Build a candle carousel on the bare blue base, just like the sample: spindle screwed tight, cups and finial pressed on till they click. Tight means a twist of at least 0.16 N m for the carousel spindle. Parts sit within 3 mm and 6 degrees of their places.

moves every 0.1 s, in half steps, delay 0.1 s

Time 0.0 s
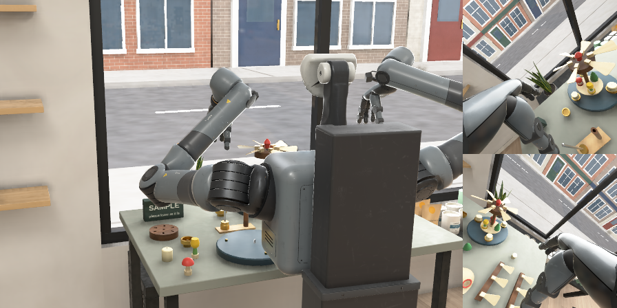C514 R605583693500600499475501597096t517487622i529606624m506607625r482607621e670566607 L490598689499600500526500403096t517513622i529394623m506393625r482393621e453610614

hold
R500496500e500496500 L500496500
R500484500e500484500 L500484500e500484500
R500470500e500470500 L500470500e500470500
R499456498e503474510 L499458498e500460500
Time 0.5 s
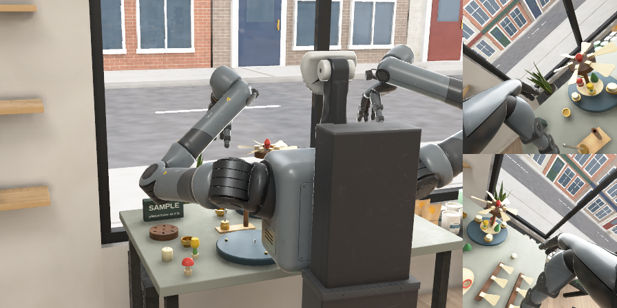C514 R605580693500600499475501597096t517487622i529606624m506607625r482607621e670562607 L490594689499600500526500403096t517513622i529394623m506393625r482393621e453606614

R499446498e504494532 L500448497e502452503
R500450500e503490530 L500448500e502452503
R501456502e501470512 L501454502e501454502
R500458500e500454497 L500458500e500458500
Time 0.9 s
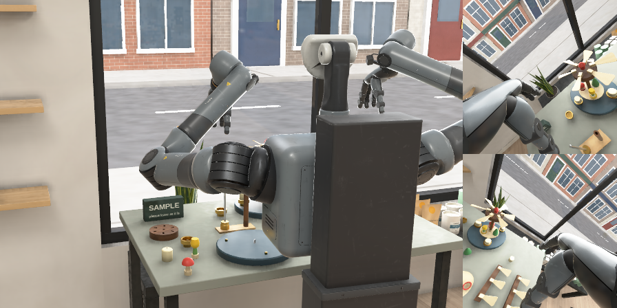C514 R605569693500600499475501597096t517487622i529606623m506607625r482607621e671558611 L490583689499600500526500403096t517513622i529394623m506393625r482393621e453596615

R499456498e500456500 L499458498e500458500
R499456498e500456500 L499456498e500458500
R500458500e500456500 L500456500e500456500
R501458502e500454497 L501458502e500456500
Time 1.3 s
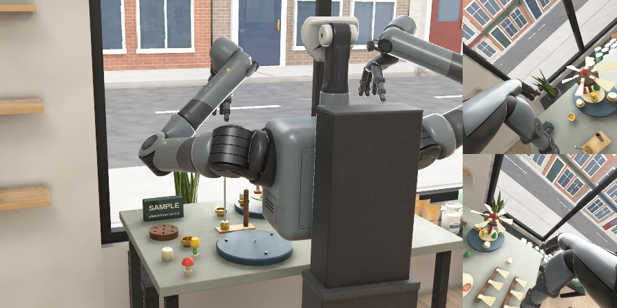C514 R605559693500600499475501597096t517487622i529606623m506607625r482607621e671549611 L490574689499600500526500403096t517513622i529394623m506393625r482393621e453587615

R500462500e500448490 L502462499e499460498
R499470498e494420466 L499472498e496466495
R499484498e495442471 L499484498
hold
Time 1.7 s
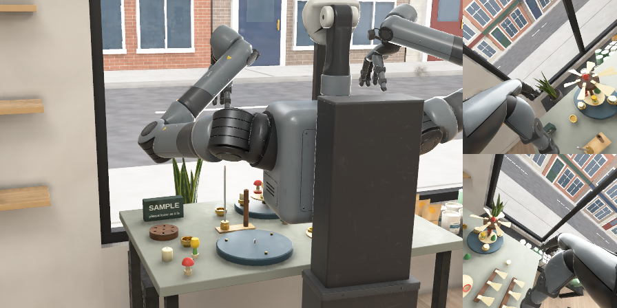C514 R605553693500600499475501597096t517487622i529606623m506607625r482607621e670535607 L490568689499600500526500403096t517513622i529394623m506393625r482393621e453580614

hold
hold
hold
hold
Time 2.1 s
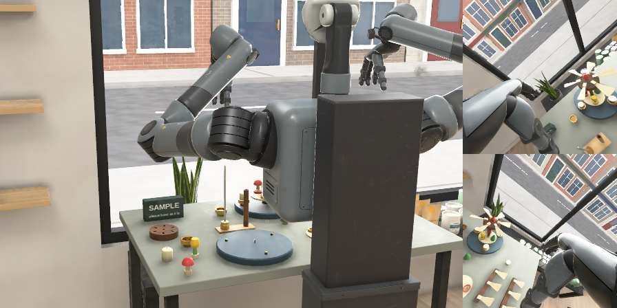C514 R605554693500600499475501597096t517487622i529606623m506607625r482607621e670536607 L491568689499600500526500403096t517513622i529394623m506393625r482393621e453580614

B494500496
B480500487
B468501477
R509494485 L507492487 B464501473
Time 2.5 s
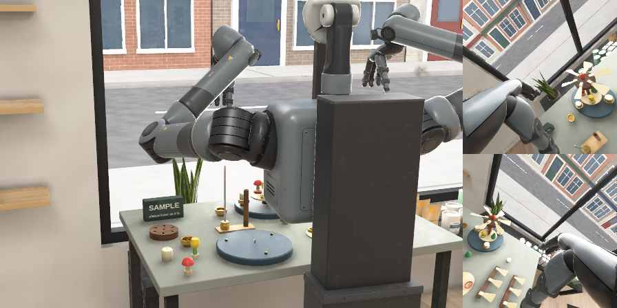C514 R611554686500600499478501598096t517487622i529606623m506607625r482607621e673536596 L496569686500600499523499403096t517513622i529394623m506393625r482393621e457580610

B471501479
R499498498 B486500491
hold
hold
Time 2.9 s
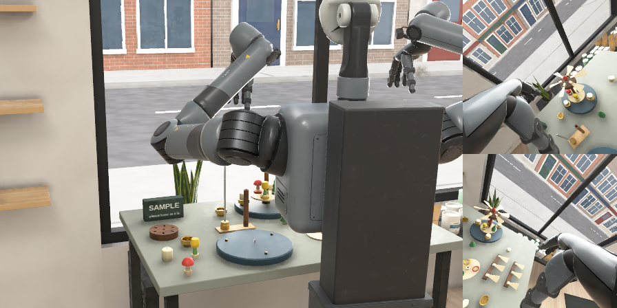C514 R620553673500600500482500598096t517487622i529606623m506607625r482607621e677535583 L505567678499600501519501402096t517513622i529394623m506393625r482393621e461580607

L494508512
hold
hold
hold
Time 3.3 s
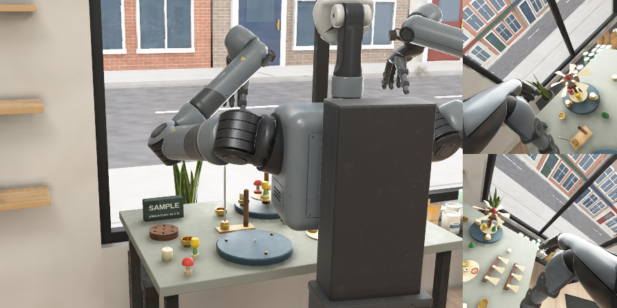C514 R619553674500600500482500598096t517487622i529606623m506607625r482607621e677535584 L504567678499600500519500402096t517513622i529394623m506393625r482393621e461580607

hold
hold
hold
hold
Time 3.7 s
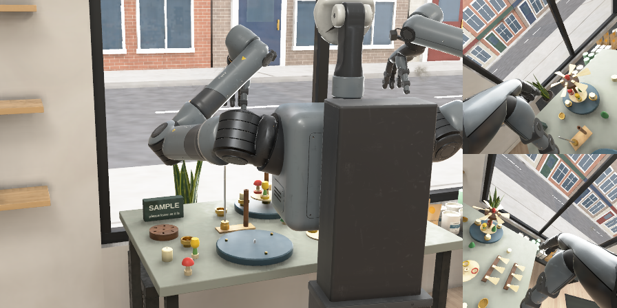C514 R618554676500600499482501598096t517487622i529606623m506607625r482607621e677535584 L503568680499600499519500402096t517513622i529394623m506393625r482393621e461580607

Lr500502500
Lr502520501
Lr504551488
Lr505562459
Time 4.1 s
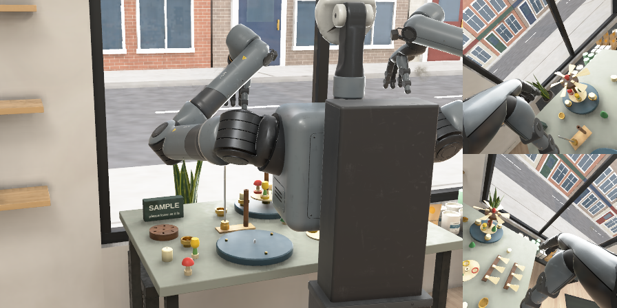C514 R618553675500600499482501598096t517487622i529606623m506607625r482607621e677535584 L504568679499600500519500402096t517513622i529394623m506393625r484418621e461580607

Lr503543450
hold
hold
Lr500500494
